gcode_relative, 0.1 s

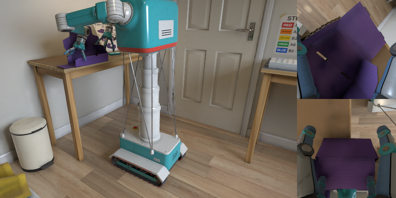R 463 -54 896, 4 41 -91, -65 70 28, 126, tips 0 -73 123, 73 0 123, 0 72 123, -73 0 123. L 483 223 845, 3 45 -89, 1 89 45, 126, tips 0 94 108, 97 0 108, 0 -94 110, -96 0 108. Base. Camera -737 1162 1133, 50 -78 -38, -84 -54 0

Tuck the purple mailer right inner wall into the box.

T2 G91 G1 X-0.5 Y0.8 Z-2.5 A-1.4 B-0.1 C0.7 S126.1
T2 M100 (index) -0.9 0.0 1.2
